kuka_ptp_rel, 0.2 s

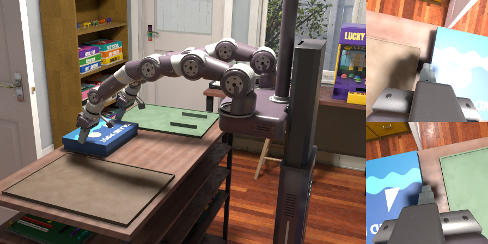R joints -10 77 17 26 -9 33 15, 715 -90 69, 45 0 -89, 2 -100 1, 0. L joints 2 75 11 40 1 29 -2, 707 215 68, 41 1 -91, 2 -100 0, 0. Torso joints 795. Base. Camera -300 1535 738, 36 -87 -34, -92 -39 2

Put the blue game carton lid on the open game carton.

R: PTP_REL {A1 0.33, A2 -0.50, A3 0.45, A4 0.37, A5 0.20, A6 -0.36, A7 -0.44}
R: GRIP(0.2)
L: PTP_REL {A1 0.43, A2 -0.26, A3 0.11, A4 0.21, A5 0.37, A6 -0.06, A7 -0.72}
L: GRIP(0.2)
